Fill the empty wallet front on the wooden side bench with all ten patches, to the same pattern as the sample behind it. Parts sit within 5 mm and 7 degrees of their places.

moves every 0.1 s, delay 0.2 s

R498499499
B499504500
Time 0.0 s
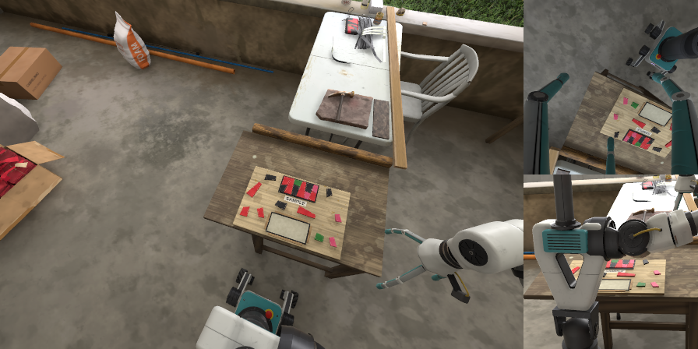C562 R603671271500600500408500540175t500404700i583548700m417548700e630623190

B498514500
R497498500 B496528500
B494541500
B492551501
B491558501
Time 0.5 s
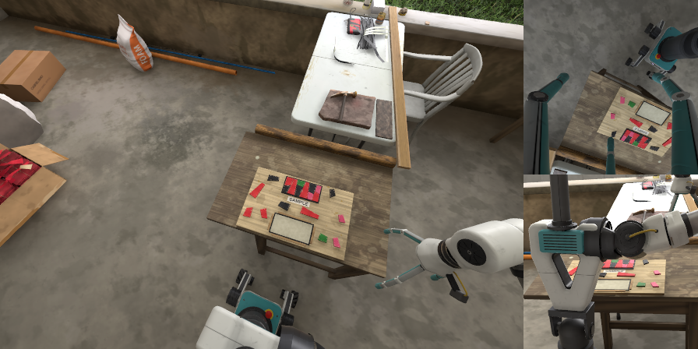C561 R600671272499600500408499540175t500404700i583548700m417548700e628622191

B491561501
B491560500
B492556500
B493549501
B494540501
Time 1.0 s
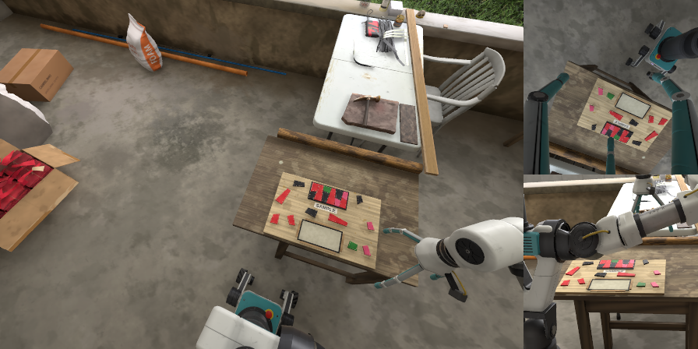C562 R602670271500600500408500540175t500404700i583548700m417548700e631622190

B495528500
B498515500
hold
hold
hold
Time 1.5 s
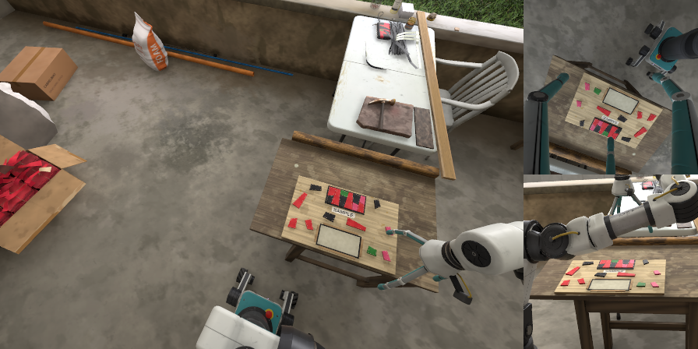C562 R605670270500600500408500540175t500404700i583548700m417548700e634624188

hold
hold
hold
hold
hold
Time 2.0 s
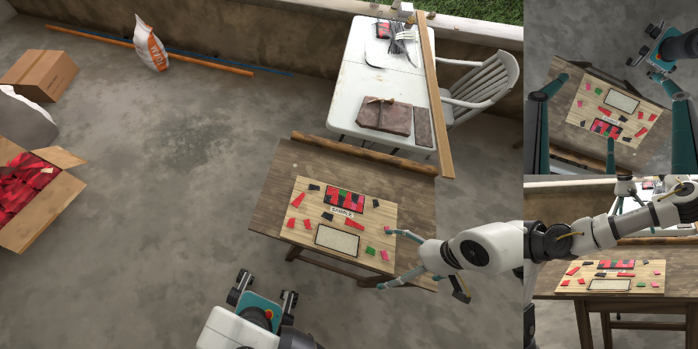C562 R603671271500600500408500540175t500404700i583548700m417548700e630623190

hold
hold
R498500503500497500500
R497502509500492500500
R495507522500482500500e503500520
R492511535500471500500e504499532
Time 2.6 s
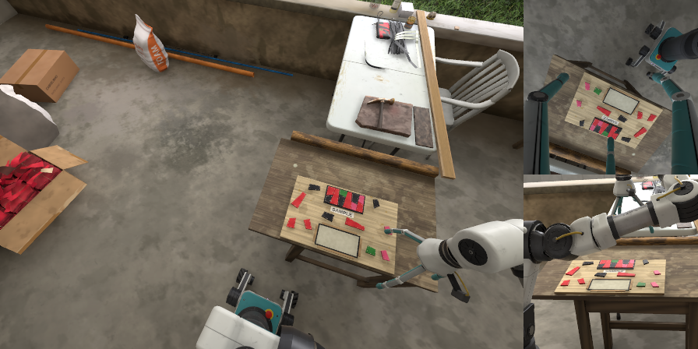C562 R603671272500600500407500536175t500404700i583548700m417548700e630622191

R490516547500461500500e502494542
R489518553501455500500e499490545
R489518556501453500500e496488548
R489518556501453500500
R489519556501453500500
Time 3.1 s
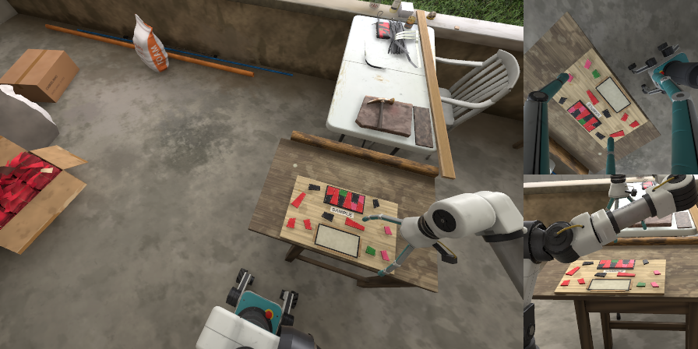C562 R600677289500600499401499487175t500404700i583548700m417548700e631619205

R489520556502452500500
R489519556502452500500
R489519555502453500500e487504551
R489518554501454500500e485505550
R490518552501456500500e485506545
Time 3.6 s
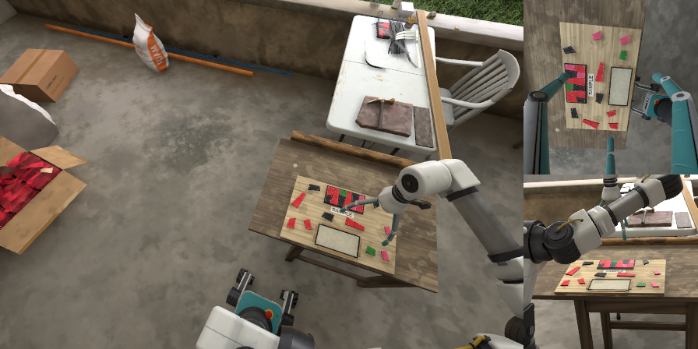C562 R596686314500600499435499424175t500404700i583548700m417548700e627616229

R491515544501463500500
R493511534502471500500
R495507521502481500500
R497503511502489500500
hold
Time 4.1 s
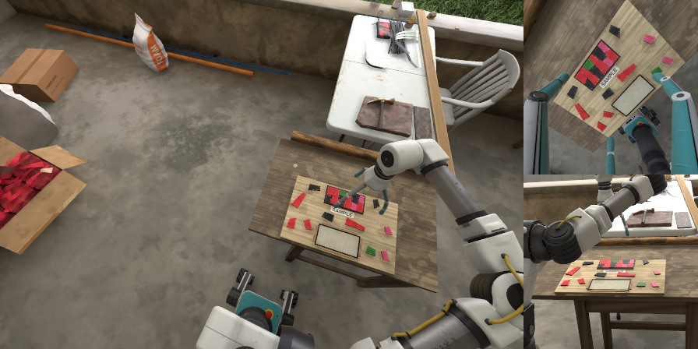C562 R593694334499600499487499401175t500404700i583548700m417548700e621618248

hold
R498499499500500499500
hold
hold
R499498500
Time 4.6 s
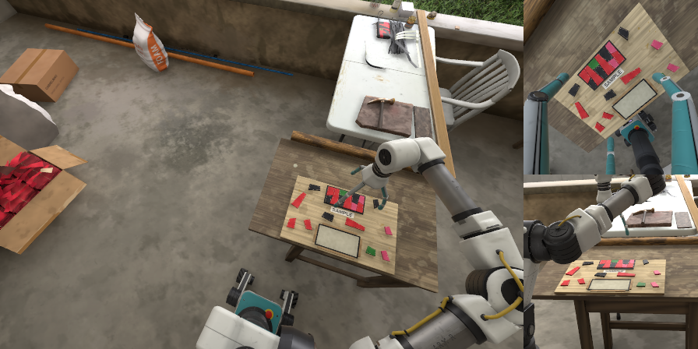C562 R593694336500600500494500400175t500404700i583548700m417548700e620619251

hold
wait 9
R499503499500498500500t500505500i495497500m505497500
R499508499500494500500t500511500i491495500m509495500
R501522499500486500500t500512500i490494500m510494500
R502536499500478500500t500511500i490495500m510495500
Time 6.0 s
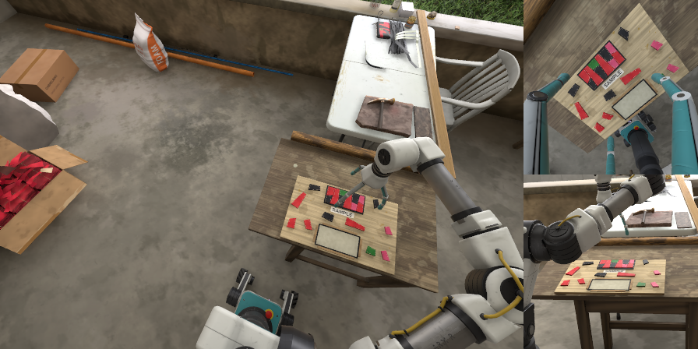C562 R593696336500600500496500400167t500410700i578545700m422545700e620620251

R504549499500471500500t500511500i490495500m510495500
R504554499500467500500t500511500i491495500m509495500
R504555499501466500500t500511500i491494500m509494500e505528503
R503553499501467500500t500511500i491494500m509494500e503525504
R503545499501472500500t500511500i491494500m509494500
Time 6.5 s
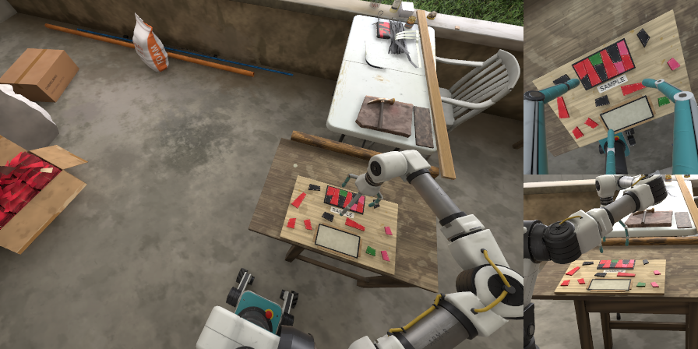C562 R594713336500600499533499406134t500427700i564537700m436537700e622628252

R502535499500478500500t500511500i490495500m510495500
R501522500500486500500t500511500i490495500m510495500
R500512500500492500500t500511500i490494500m510494500
Rt500511500i490494500m510494500
Rt500512496i490494499m510494499
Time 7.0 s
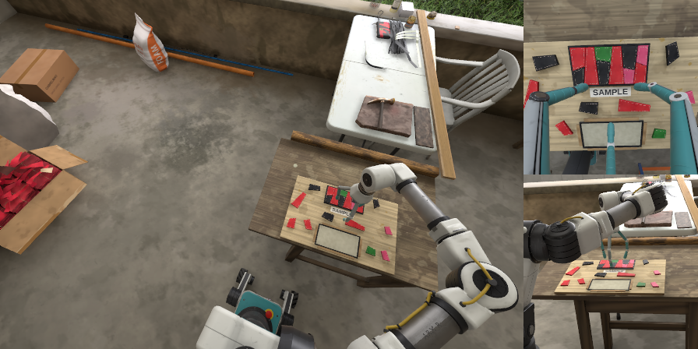C562 R596731336500600499564500423098t500446700i548528700m452528700e623636253

Rt500512486i490494489m510494489
Rt500512476i490494479m510494479
Rt500510474i490494471m510494471
Rt500506499i492496498m508496498
Rt500500497i501501498m499501498
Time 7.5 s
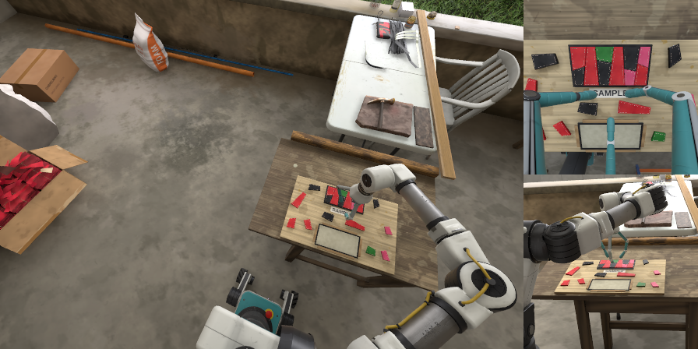C562 R596732336500600500565500424055t500466680i530517683m470517683e623637254

R498498499t500501498i499500498m501500498
R497497499t500511489i488493487m512493487
Rt500499498i502501498m498501498
R498498499t500499499i501500500m499500500
Rt500500498i501501497m499501497
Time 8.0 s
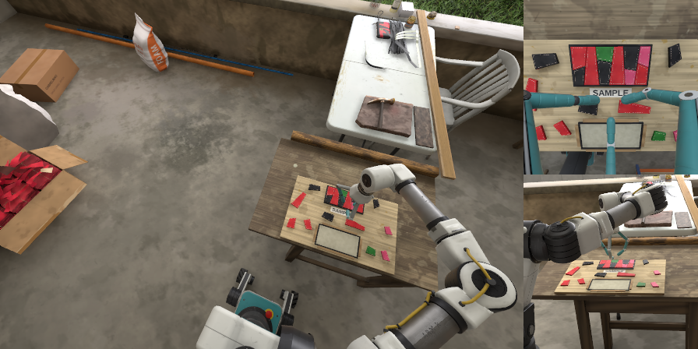C562 R596731336500600500565500424034t500476669i520512671m480512671e623637253

Rt500499497i501501494m499501494
hold
R500498500500501500500t500500499i502501499m498500499
R502497500500504500500t500502500i499499500m501499500
R508497501500512500500
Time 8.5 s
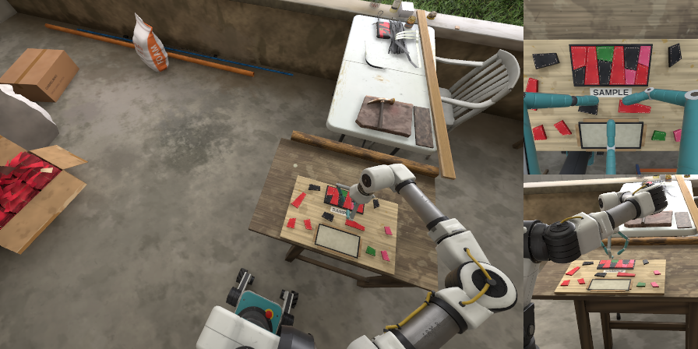C562 R596731336500600500565500424045t500471668i525515667m475515667e623637253

R518498503501524500500
R529500506500536499500
R537504507500545499500
R540507508500550499500
R541511508500552500500e499508503
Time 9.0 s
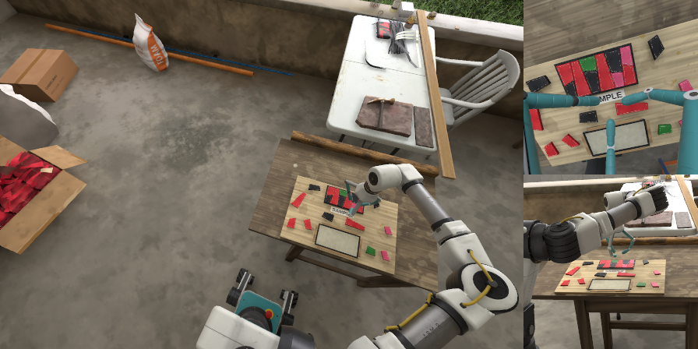C562 R605731338500600500531500405041t500473668i523514667m477513667e623638253

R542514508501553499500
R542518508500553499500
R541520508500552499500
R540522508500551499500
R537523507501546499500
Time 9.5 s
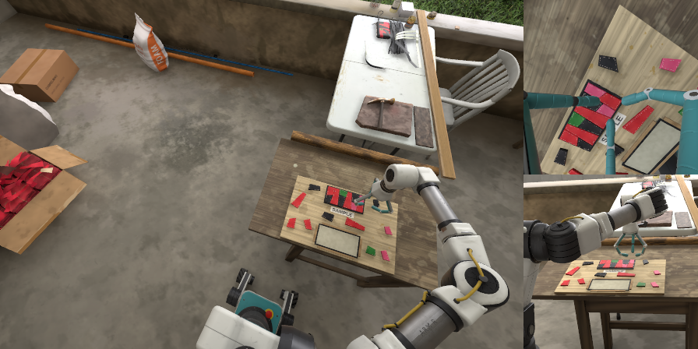C562 R624739341499600499452499412041t500473668i523514667m477513667e623642255

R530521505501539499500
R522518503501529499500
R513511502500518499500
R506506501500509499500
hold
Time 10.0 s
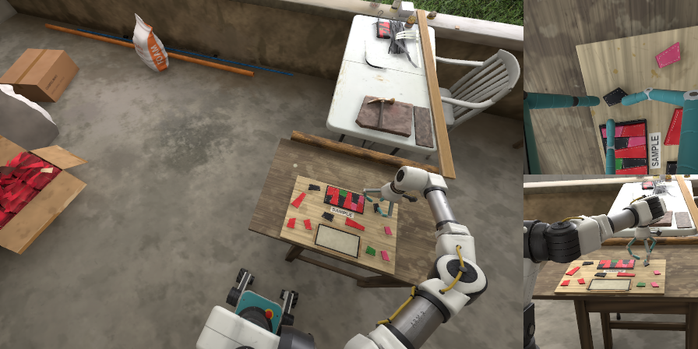C562 R637748344500600500413500451041t500473668i523514667m477513667e620649259

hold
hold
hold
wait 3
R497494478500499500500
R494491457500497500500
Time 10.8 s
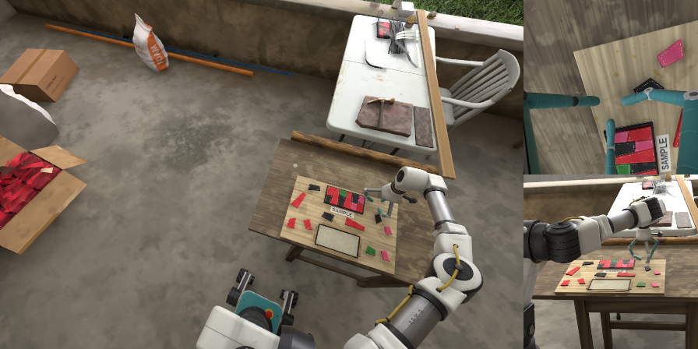C562 R638749344500600500412500453041t500473668i523514667m477513667e620650259

R494494446501496500500e527484451
R494501452e520491458
R495505470500498501500
hold
hold
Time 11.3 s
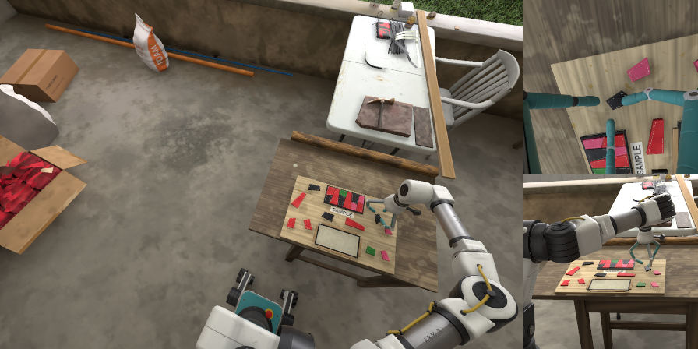C562 R636748329501600501413501450041t500473668i523514667m477513667e628645244

hold
hold
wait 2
R499504499t500505500i496497500m504498500
R500508499499499499500
R500508499t500505500i496498500m504498500
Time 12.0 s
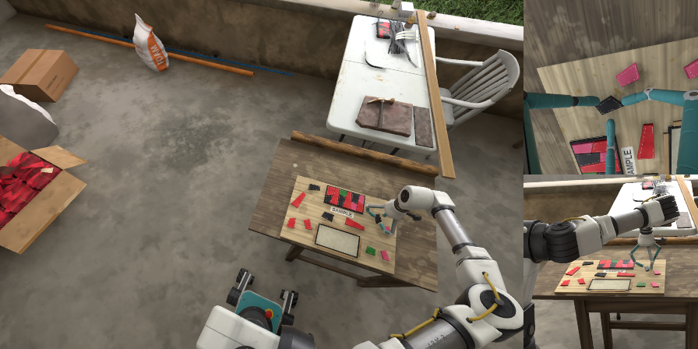C562 R635749326500600500414500449041t500473668i523513667m477513667e629645241

Rt500505500i496498500m504497500
Rt500505500i496498500m504497500
Rt500505500i496498500m504497500
Rt500501500i499500500m501500500
Rt500503498i496498498m504498498
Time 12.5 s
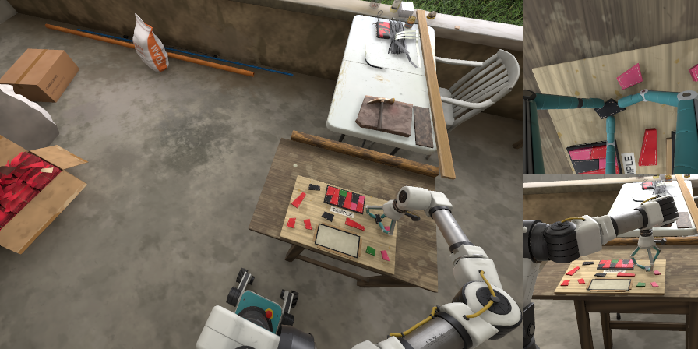C562 R636752326500600499414500449026t500481668i517510668m482510668e629646242

Rt500505496i493496496m507496496
Rt500506496i492495495m509495495
hold
hold
R499497500i493497496
R499494500i493497497
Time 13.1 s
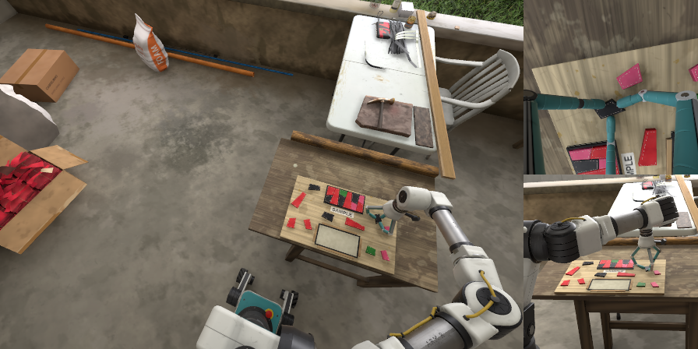C562 R636752326500600499414500449024t500483667i516509667m483510668e629646242

R499490500
R498487499
hold
hold
R499497500
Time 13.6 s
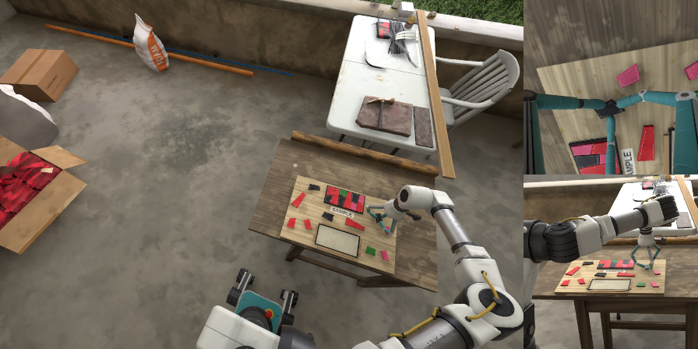C562 R635749326500600499414500449024t500483667i516509667m483510668e629645242

hold
hold
R496496498500497500500
R492494497500492500500
R481491494500480500500t500505498i493498497m509494494
R469489491500467500500
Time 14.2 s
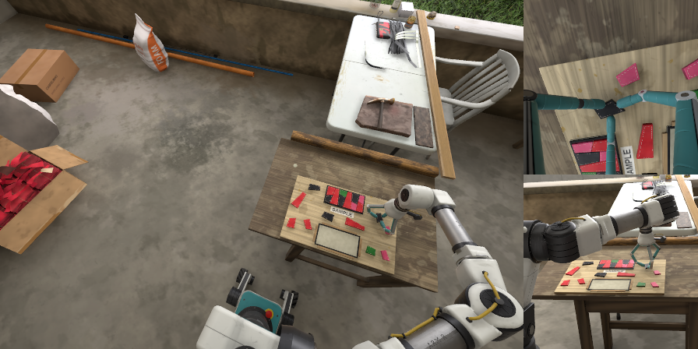C562 R635748326500600499415500448024t500483667i516509667m483510668e629644242

R460488488500456500500
R455488486500451500500
R453490486500448500500e502494493
R452492486500447501500e501494496
R453494486500447501500
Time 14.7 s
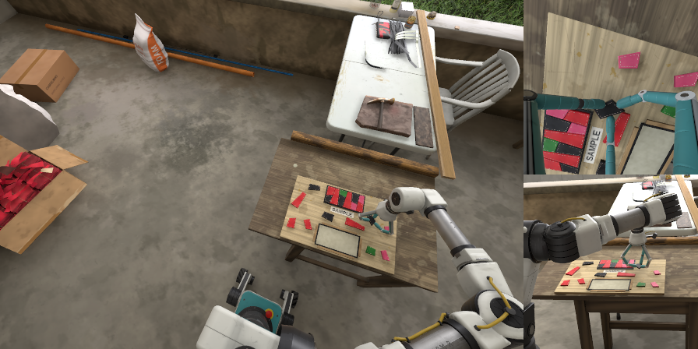C562 R620744321501600500457501410024t500483667i515509667m482510667e630641237

R452495485499447501500
R452498485499447500500
R452499486500447500500
R453501486500447500500e498498506
R453502485500447501500
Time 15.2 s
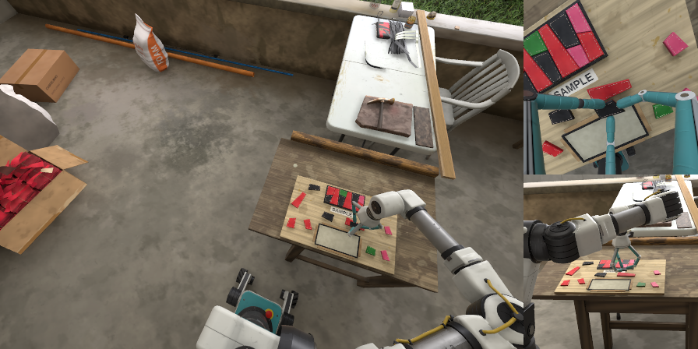C562 R600742315501600500537500407024t500483667i515509667m482510667e630640237

R452503486499447500500
R453505486499448500500
R454507486500449500500
R457509486500452501500e493503517
R462508488500459501500
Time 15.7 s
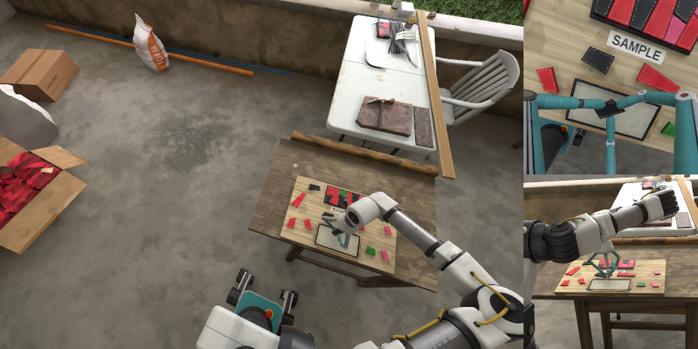C562 R581743310501600500590500456024t500483667i515509667m482510667e629639242

R470508491500468501500
R481506494500479500500
R489504496500488500500
hold
hold
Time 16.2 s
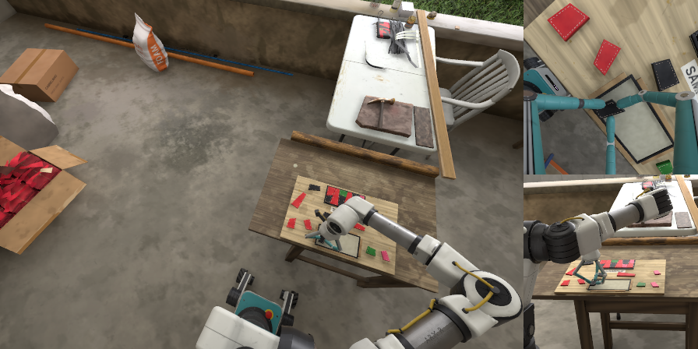C562 R566747305500600500599500514024t500483667i515509667m482510667e626640249

hold
hold
R499499500
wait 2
R499501500500499500500
R500503500t500504499i494499498m510494494
R500505500500499501500
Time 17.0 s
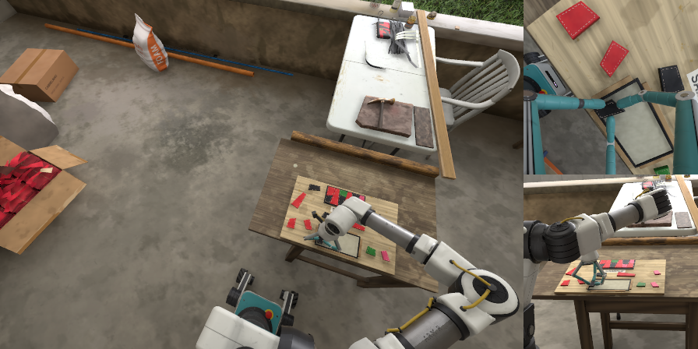C562 R565748305500600500598500518024t500483667i515509667m482510667e625640249

R499505500
R499504499
R499502499
R499501500
hold
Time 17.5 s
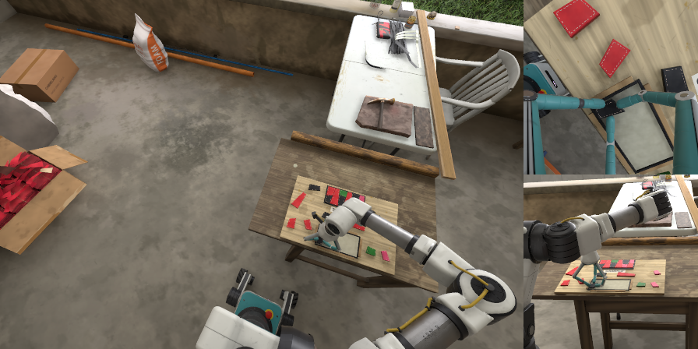C562 R565750305499600500598501519024t500483668i515509667m482510667e626642249

hold
hold
R499498499t500504498i496499498m508496495
Rt500501500i499500500m503498499
Rt500499500i501500500m499500500
R499498500t500498500i501501500m499501500
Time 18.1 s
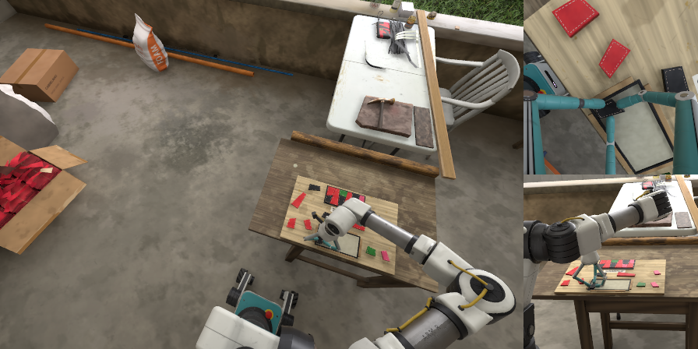C562 R565750305499600500598501519024t500483668i515509667m482510667e626642249

R499495500t500498500i502501500m498501500
R498492500t500495500i504502500m497502500
R496491501t500491500i508505500m492505501
R491491504t500490500i509505501m493504502
R480490511m496503500
